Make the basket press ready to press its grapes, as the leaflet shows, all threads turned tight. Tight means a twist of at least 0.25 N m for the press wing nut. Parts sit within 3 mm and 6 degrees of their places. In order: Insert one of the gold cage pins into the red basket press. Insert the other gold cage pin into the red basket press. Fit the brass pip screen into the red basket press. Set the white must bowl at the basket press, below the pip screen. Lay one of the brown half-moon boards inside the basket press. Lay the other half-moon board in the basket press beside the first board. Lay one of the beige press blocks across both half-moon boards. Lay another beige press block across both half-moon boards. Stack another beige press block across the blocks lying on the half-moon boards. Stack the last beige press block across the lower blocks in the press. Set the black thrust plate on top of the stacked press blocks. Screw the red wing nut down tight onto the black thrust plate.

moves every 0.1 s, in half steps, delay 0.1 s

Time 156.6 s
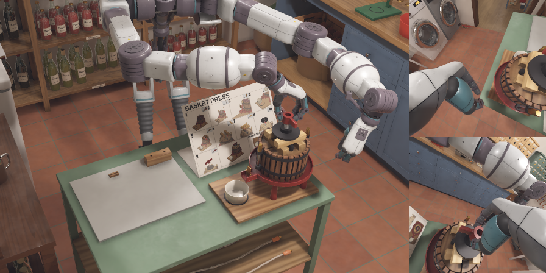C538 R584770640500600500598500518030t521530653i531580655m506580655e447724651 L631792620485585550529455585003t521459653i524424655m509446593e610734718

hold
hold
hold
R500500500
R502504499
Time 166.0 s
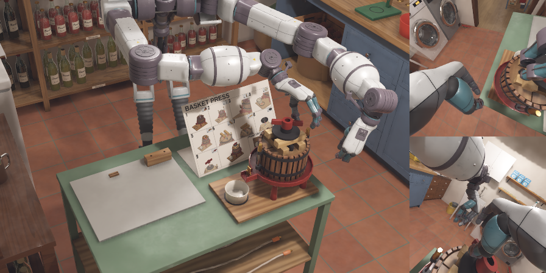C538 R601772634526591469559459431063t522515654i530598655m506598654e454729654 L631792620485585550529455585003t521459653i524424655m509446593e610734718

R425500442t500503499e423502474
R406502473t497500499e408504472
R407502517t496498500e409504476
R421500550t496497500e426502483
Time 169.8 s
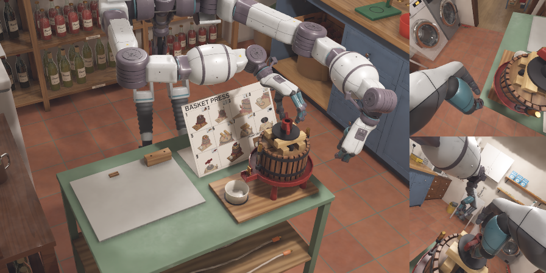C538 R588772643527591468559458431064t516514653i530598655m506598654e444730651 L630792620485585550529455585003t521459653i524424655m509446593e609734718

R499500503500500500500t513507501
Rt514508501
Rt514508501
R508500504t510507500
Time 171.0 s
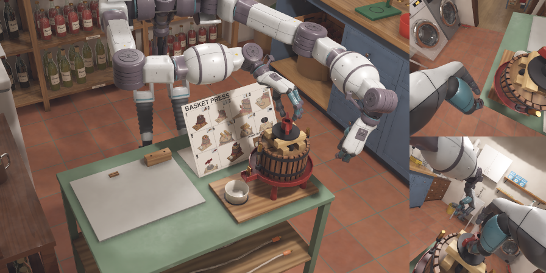C538 R585769645529590468558457431056t529522653i530598655m506598654e441731650 L631792620485585550529455585003t521459653i524424655m509446593e610734718

R410474566507498496500t496498500e428492485
R395482575509498495500t493495500e418504486
R399480573509498495500t492494500e421504489
R410480568507498496500e431500494
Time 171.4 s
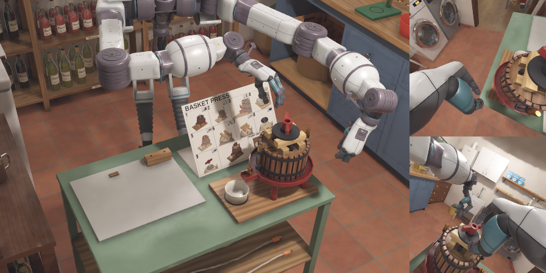C538 R567764658533590473557458430057t525521653i530598655m506598654e428729647 L630792620485585550529455585003t521459653i524424655m509446593e610734718

R426484557506498498500e444496496
R440484544504498501500e457492497
R459490530e472494498
R479496513e487496500
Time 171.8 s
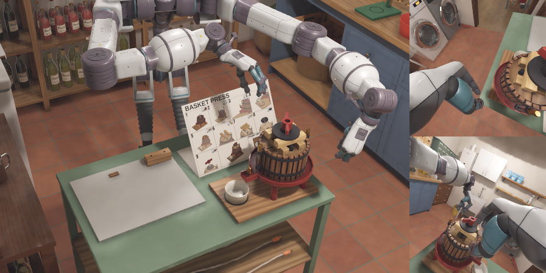C538 R553760669535590476557459429060t521518653i530598655m506598654e416729646 L630792620485585550529455585003t521459653i524424655m509446593e609734718

hold
R500502500
hold
hold
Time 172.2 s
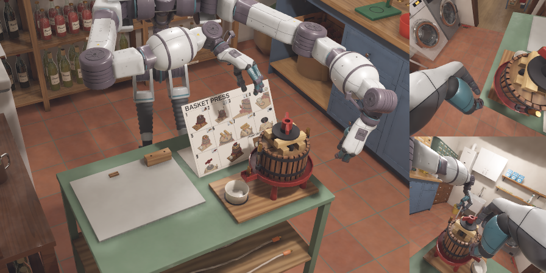C538 R551760670535591477558460429060t521518653i530598655m506598654e414729646 L630792620485585550529455585003t521459653i524424655m509446593e609734718

hold
hold
R498498501
hold
hold
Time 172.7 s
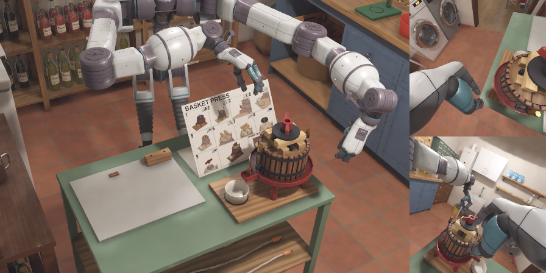C538 R551760670534591477558460429060t521518653i530598655m506598654e414728646 L630792620485585550529455585003t521459653i524424655m509446593e609734718

hold
hold
hold
hold
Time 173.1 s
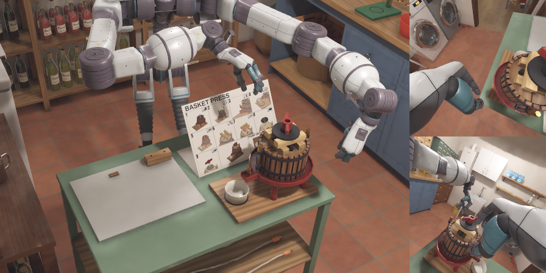C538 R551760670534591477558460429060t521518653i530598655m506598654e414728646 L630792620485585550529455585003t521459653i524424655m509446593e609734718

hold
hold
hold
hold
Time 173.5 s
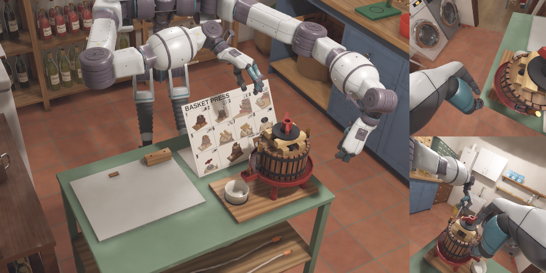C538 R551760670534591477558460429060t521518653i530598655m506598654e414728646 L630792620485585550529455585003t521459653i524424655m509446593e609734718

done
